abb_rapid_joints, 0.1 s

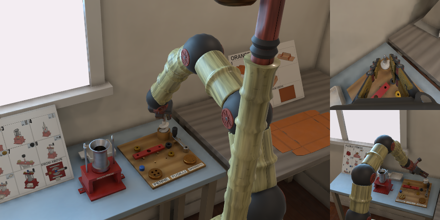R joints 18 26 41 76 -95 22 -60, 736 -336 156, 45 -54 -71, -77 -64 0, 30. Torso joints 272. Camera -304 641 1118, 61 -57 -55, -67 -74 3
MoveAbsJ [17.8,25.7,40.5,75.9,-95.4,22.4,-59.9], vmax, fine, tool0;
g_MoveTo 30.1;
Set_torso [272.0];

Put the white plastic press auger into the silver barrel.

MoveAbsJ [18.4,28.0,40.5,73.6,-96.1,22.0,-59.7], vmax, fine, tool0;
